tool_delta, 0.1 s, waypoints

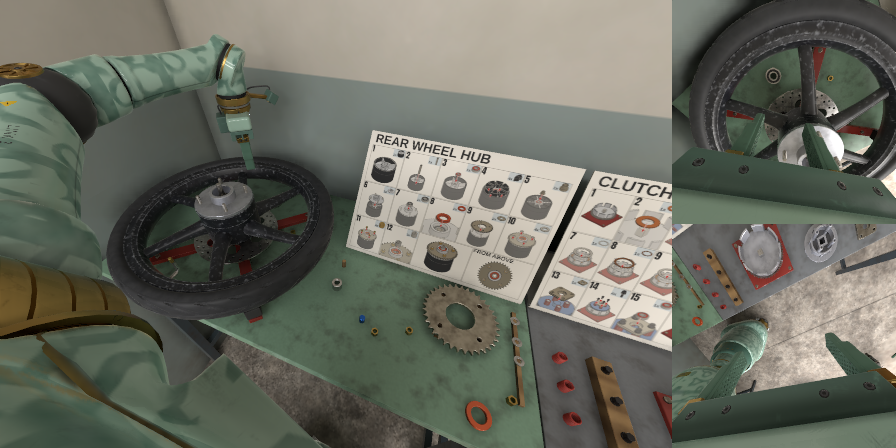R 522 188 -167, 0 100 1, 82 0 -57, 110. L -221 335 572, -1 100 -2, 33 -1 -94, 54. Base. Head 35 45. Camera 529, 0 71 71, 100 0 0

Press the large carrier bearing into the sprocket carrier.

R500500500499499501500 L524476589502502432500 B500500500 E499500
